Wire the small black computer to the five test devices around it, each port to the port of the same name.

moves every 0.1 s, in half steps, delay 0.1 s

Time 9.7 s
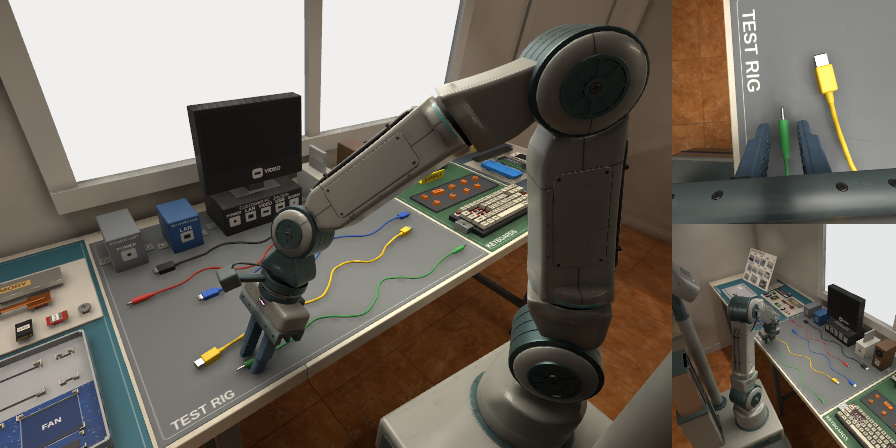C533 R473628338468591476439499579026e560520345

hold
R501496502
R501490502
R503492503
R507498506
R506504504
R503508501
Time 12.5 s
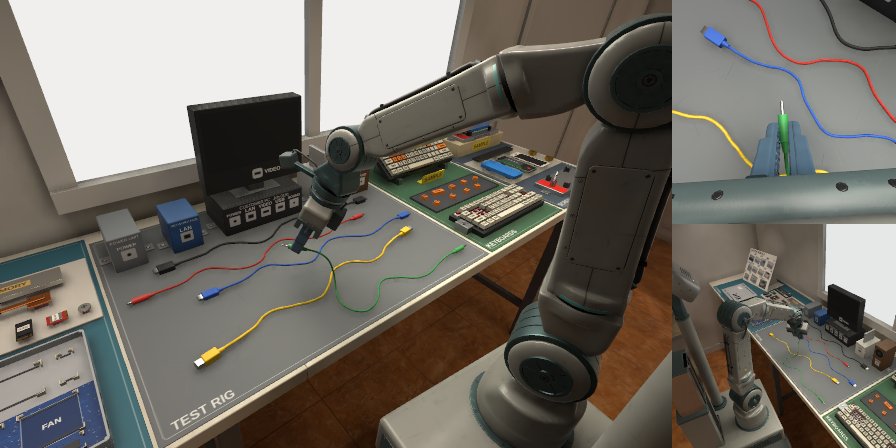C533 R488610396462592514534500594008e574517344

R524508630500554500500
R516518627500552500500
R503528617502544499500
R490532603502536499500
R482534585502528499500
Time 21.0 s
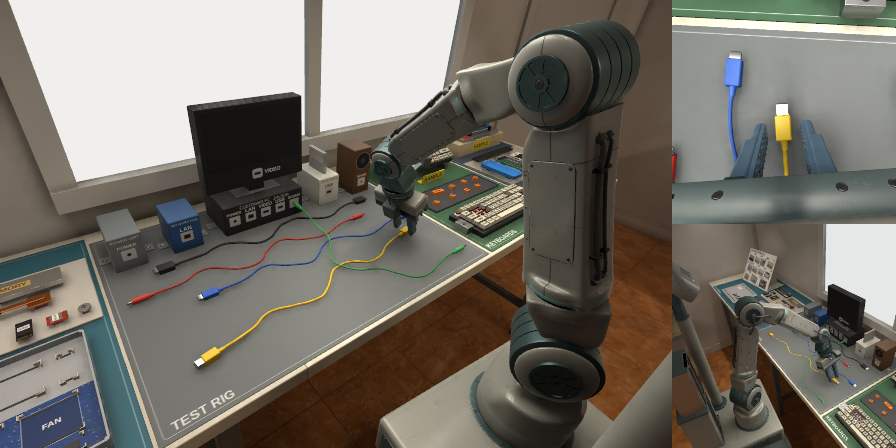C533 R547626432528591529573500431032e563520352

R500512500
R500512500
R500510500
R500510500
R500500500
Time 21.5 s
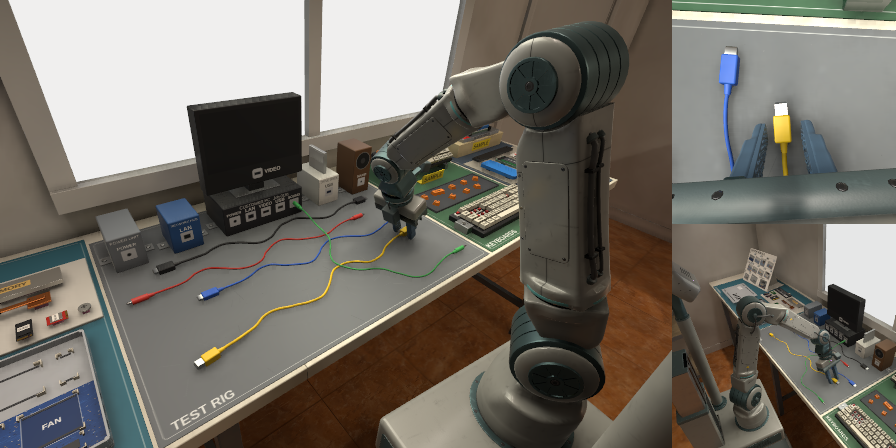C533 R547628432528591529573500431032e561520353

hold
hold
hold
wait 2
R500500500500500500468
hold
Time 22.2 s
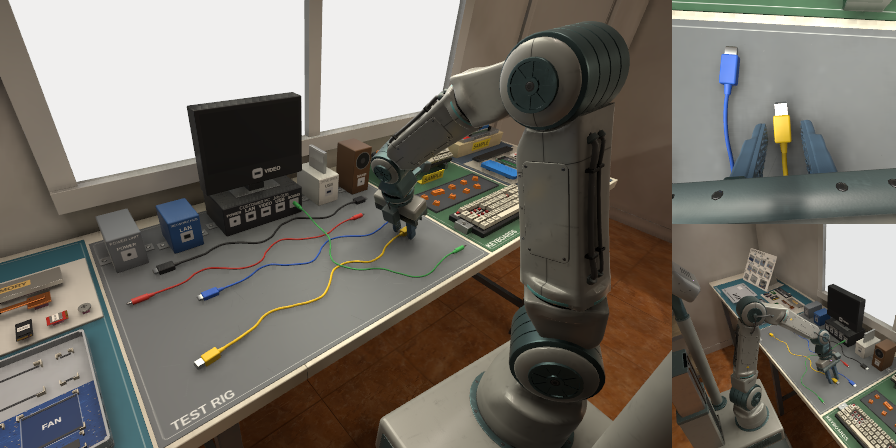C533 R547628432528591529573500431018e561520353

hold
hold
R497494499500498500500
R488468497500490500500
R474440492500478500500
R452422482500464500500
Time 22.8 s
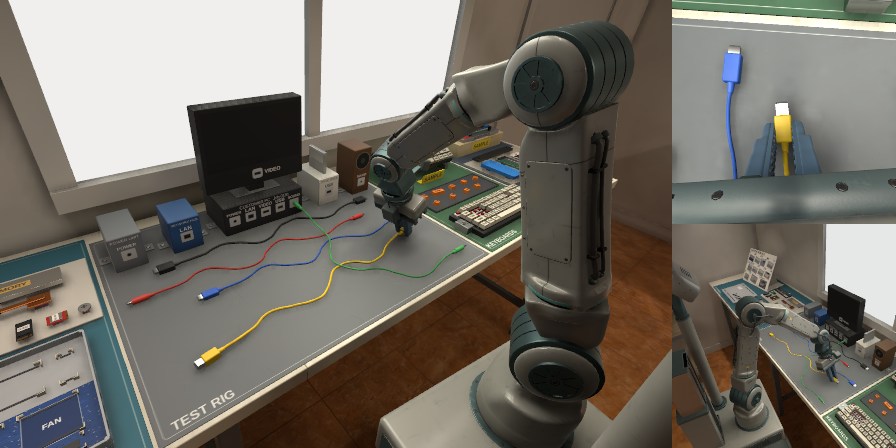C533 R545623432526591531576500435015e566519350

R426422472500452500500
R401448466500444500500
R383480461500440500500
R375500458500440500500
R375504456500440500500
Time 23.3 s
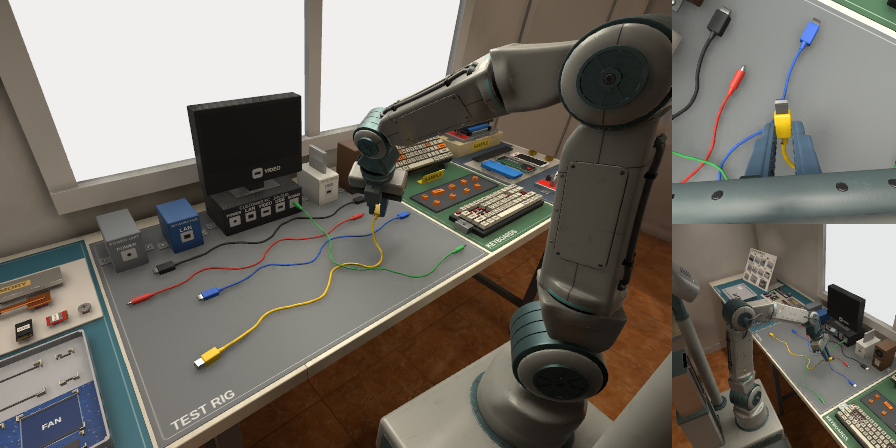C533 R521610424509591540598500478015e571517345

R375504458500438500500
R374504460500438500500
R371510468500440500500
R373518481500444500500
R383528503498452501500
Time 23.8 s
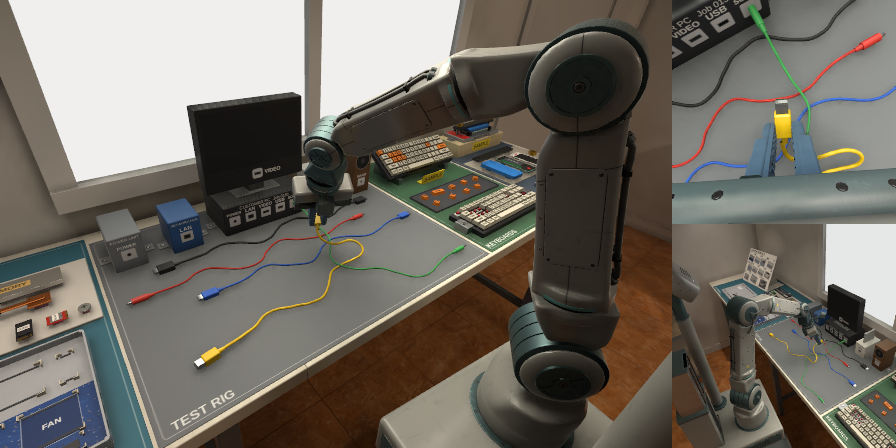C533 R487612414488591539594499533015e558521347

R399534524499462503500
R418536537501472502500
R434532539501480502500
R449522538501488502500
R461514535500492500500
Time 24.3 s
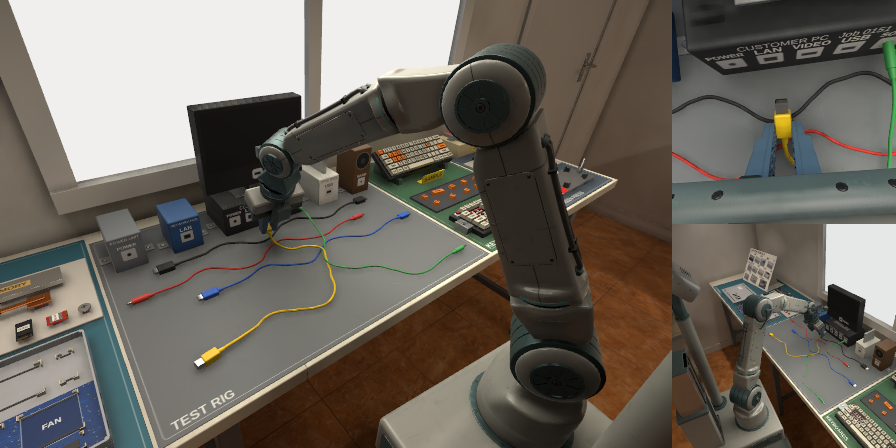C533 R464621420477592533581499559015e542529358

R479506522
hold
hold
hold
R499498507490500493500
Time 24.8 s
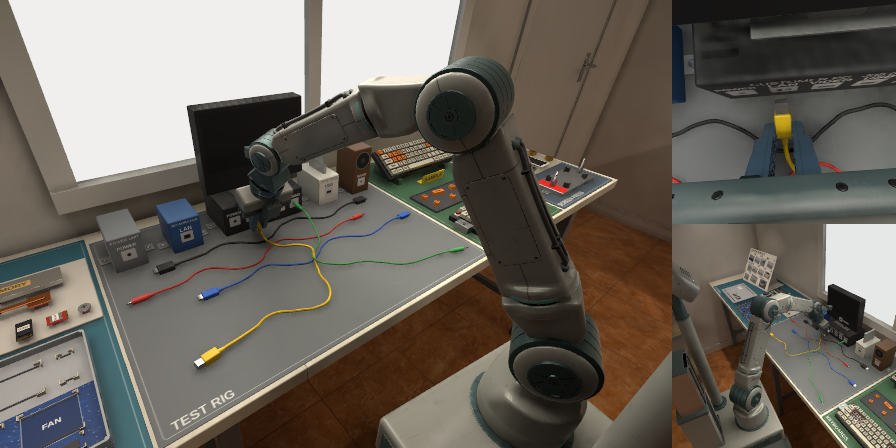C533 R460622424476592532579499561015e539531360

R499494512482500489500
R497496512485498491500
R497498508494498496500
hold
hold
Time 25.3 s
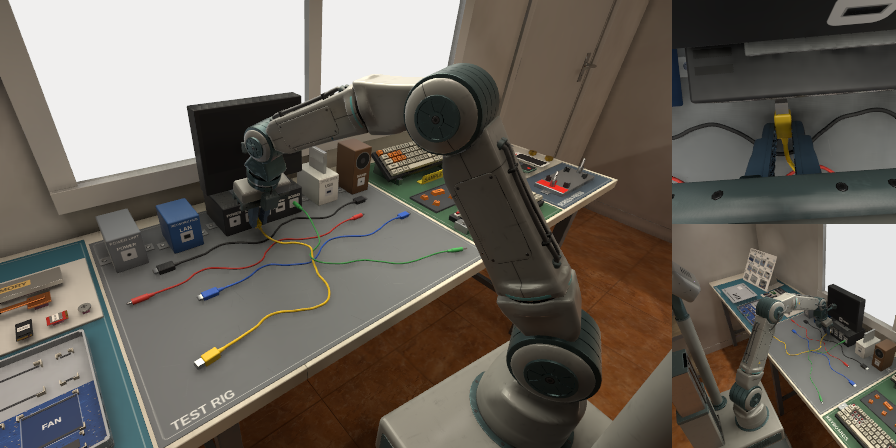C533 R460621427482596523579500562015e537534365

R498500501
R495500504
R493500508
R492500510
R490500511
R489502514
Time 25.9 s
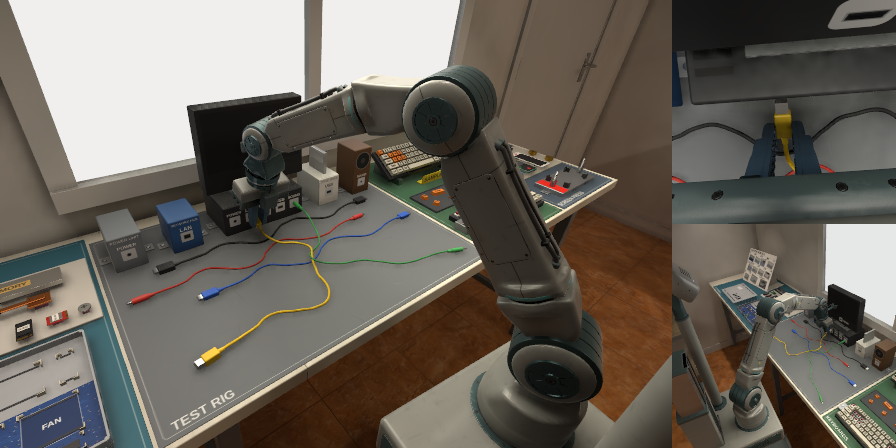C533 R460621427483596522579500561015e536535366

hold
hold
R487500515
hold
hold
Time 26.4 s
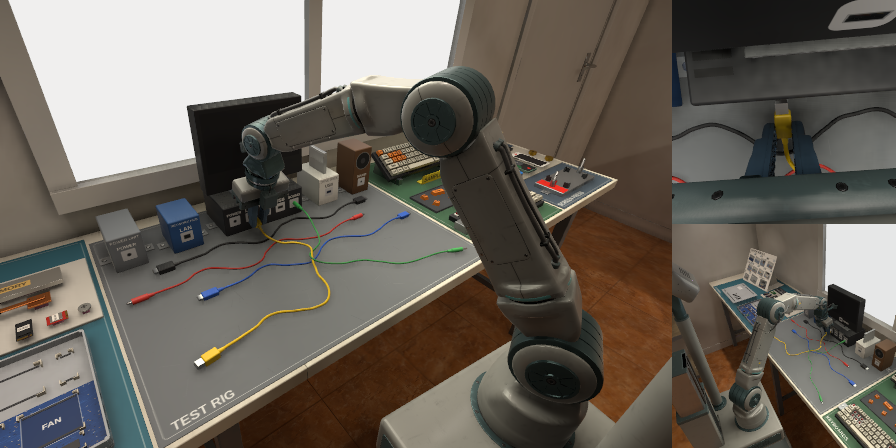C533 R460621427483596522579500561015e536535366

hold
hold
R486502517
hold
R488500517
hold
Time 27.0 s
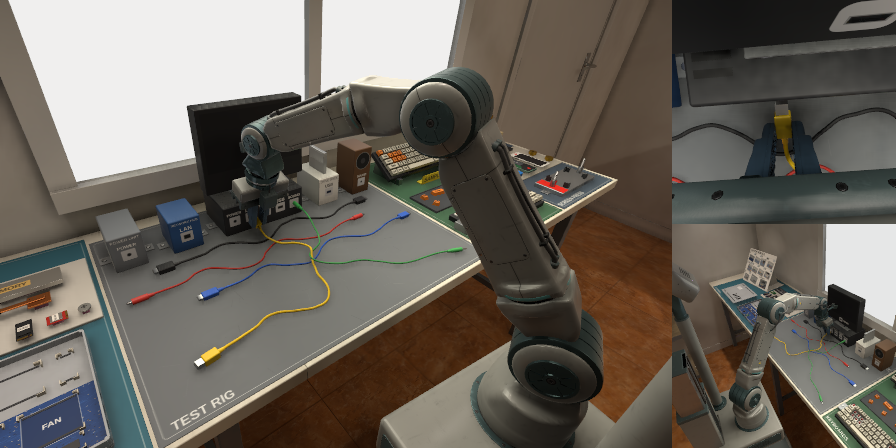C533 R459621427484596522579500561015e536535366

hold
R497500503501500502500
R497500503504500505500
R500500500
R502498499
hold
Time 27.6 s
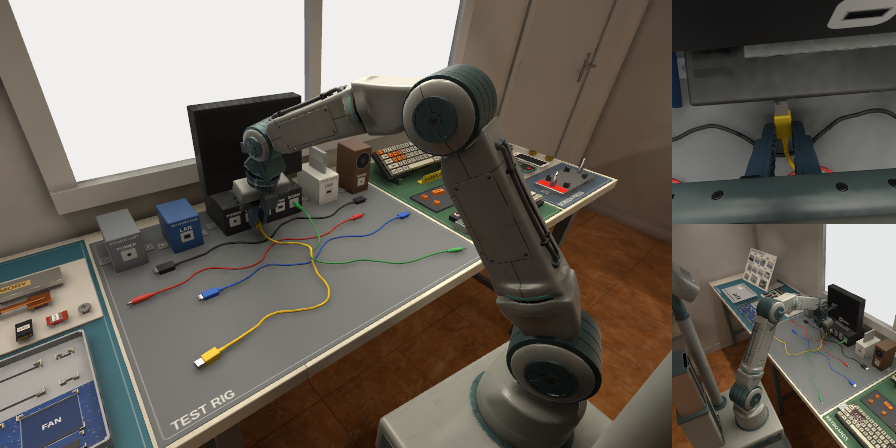C533 R460621427482595523579500561015e537534365

R501500497
hold
hold
R498500501501500502500
hold
R499500503503500503500
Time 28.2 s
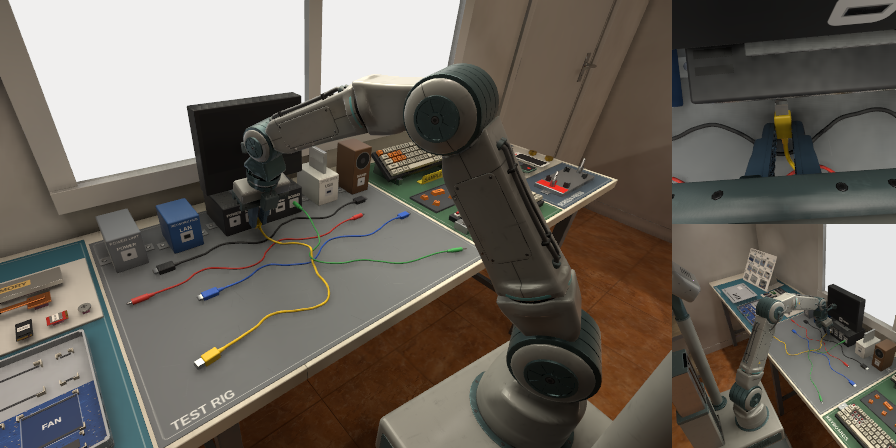C533 R459621426481595524579500561015e537534365

R499498503503500503500
hold
hold
R499500503
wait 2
R502500499497500499500
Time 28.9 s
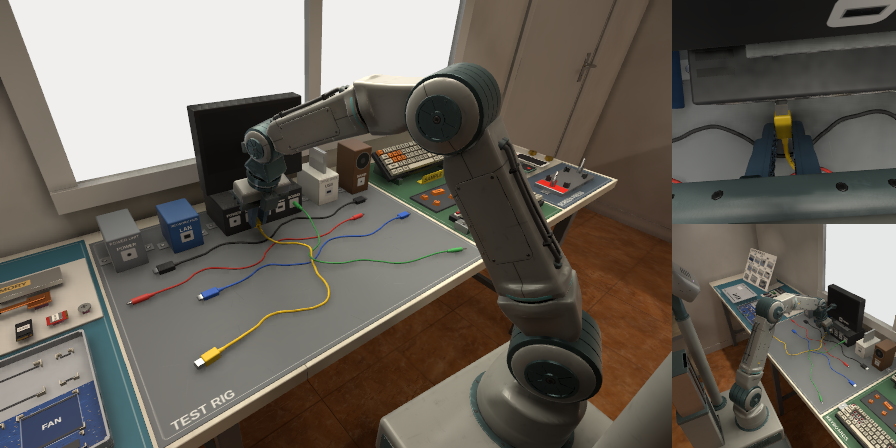C533 R459621427480595525579500561015e537533365

R503500497496498495500
R501500497
R496500502
hold
R499500503
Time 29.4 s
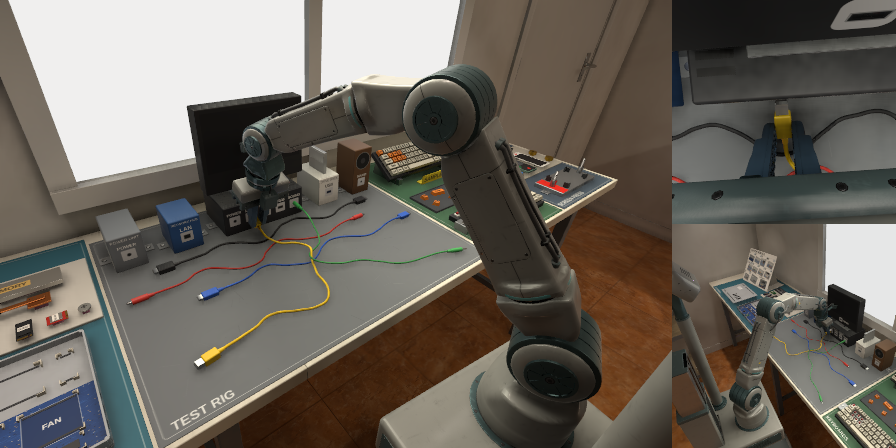C533 R459621427482596523578500562015e537534366

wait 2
R498500505
R495500509
R492500510
R491500513
R491500513501500502500
hold
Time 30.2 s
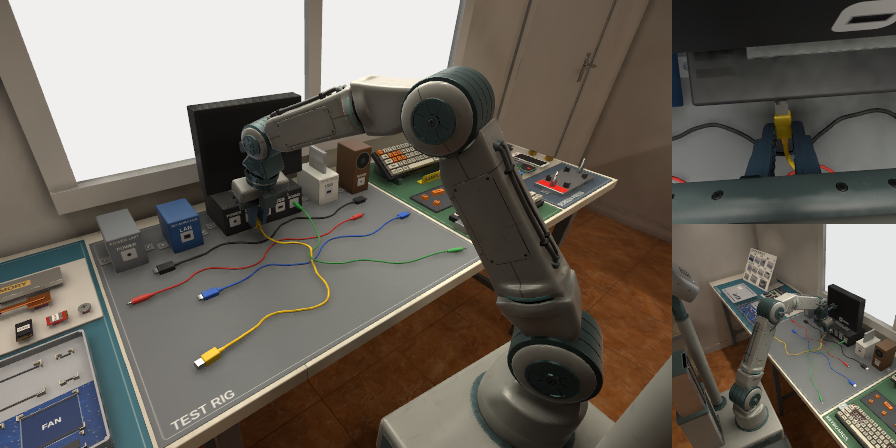C533 R459621427483596522579500562015e536535366

R490502516
hold
R488502517
hold
hold
hold
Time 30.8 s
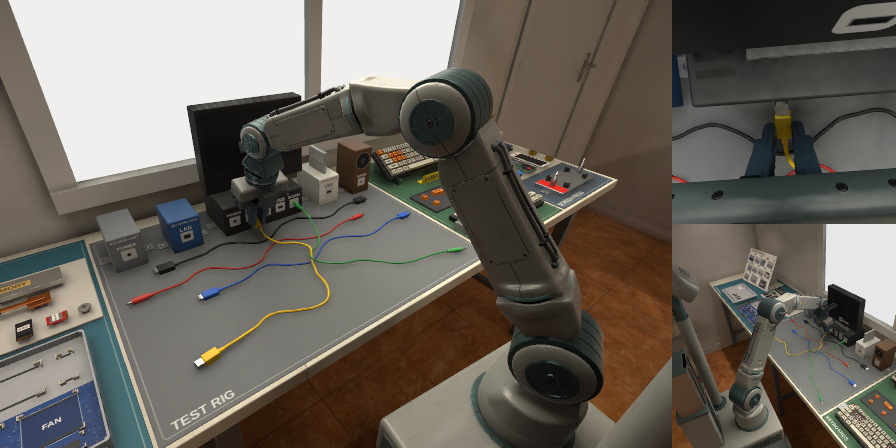C533 R459621427484596521579500561015e536535367

R489500518
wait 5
R497502503503500501500
R500502504504500505500
R501500502
R503500501
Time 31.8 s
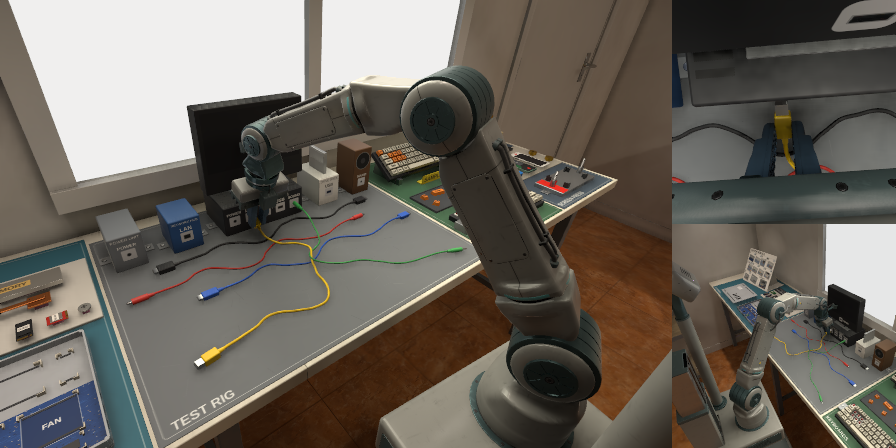C533 R459621427482596522579500562015e537534366

R502500499
hold
hold
hold
R500500500503500501500
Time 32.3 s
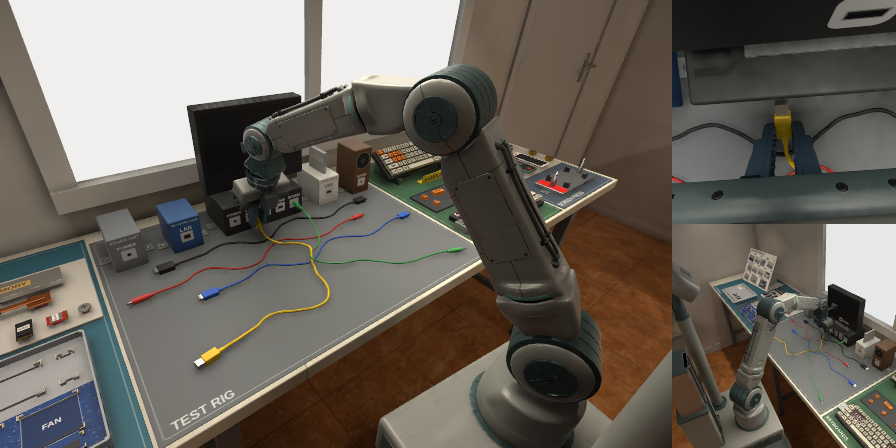C533 R460621426482596523579500561015e537534366

R499500503
R499500503503500501500
R500502504502500504500
hold
hold
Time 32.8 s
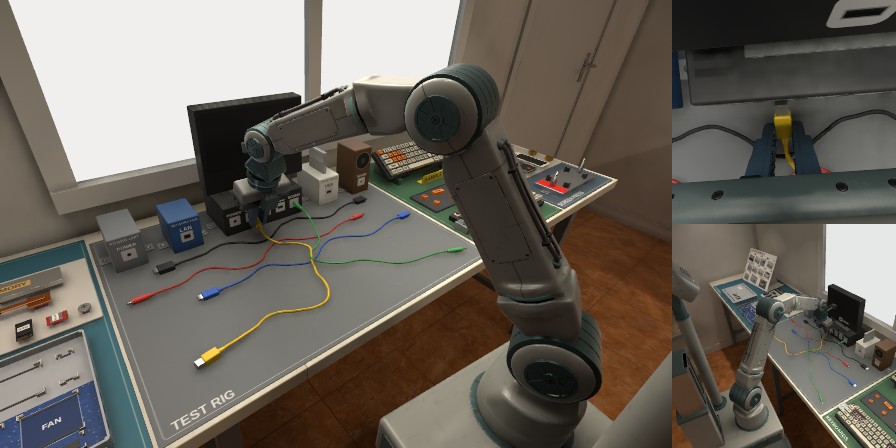C533 R459621427480595524579501562015e537534365

hold
R499500498498498496500
R500498496497498493500
hold
R498498501497500499500
hold
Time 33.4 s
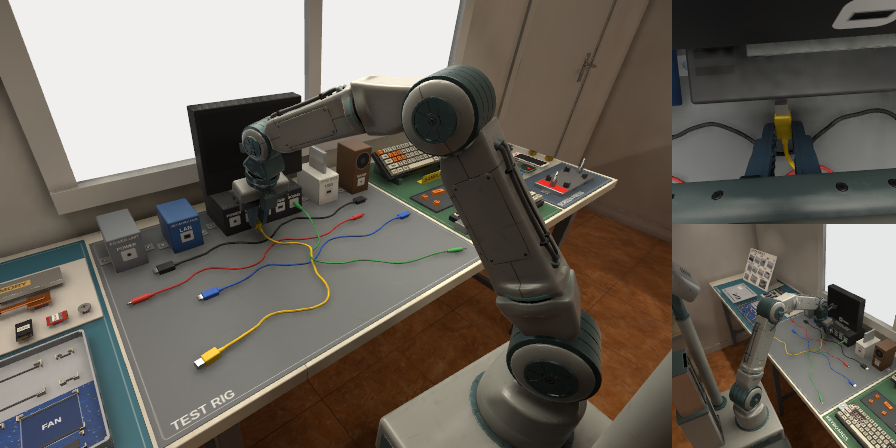C533 R459621426483596523578499562015e536534366

R499500503
hold
hold
R498500505
R495500509
R493500510
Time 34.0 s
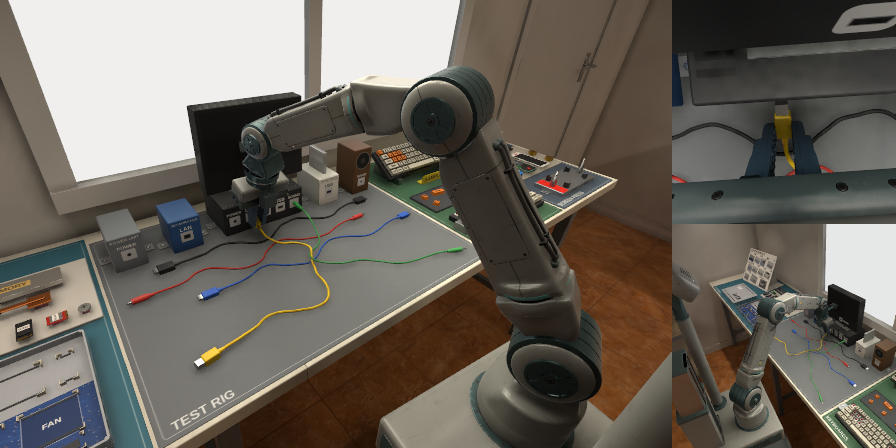C533 R459621427483596521578500562015e536535366

R491502513
R491502513503500501500
R489502514
R490502516
hold
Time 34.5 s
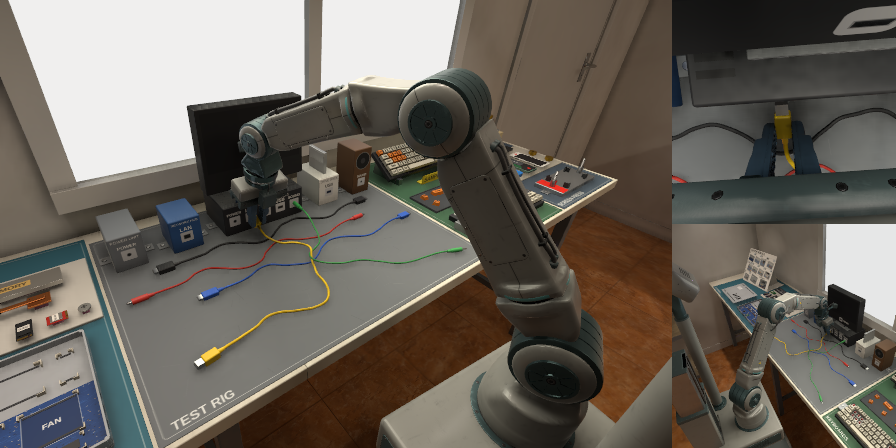C533 R459621427485597521579499562015e535536367

hold
R488502517
hold
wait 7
R497502503501500502500
R498502505503498503500
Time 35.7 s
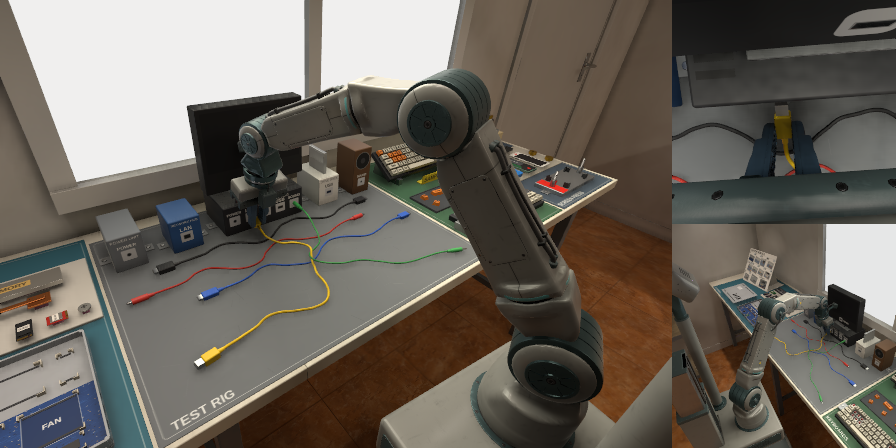C533 R459621427485597521579499562015e535535367

R499502503
R501500502
R502500499501500502500
hold
R500500500
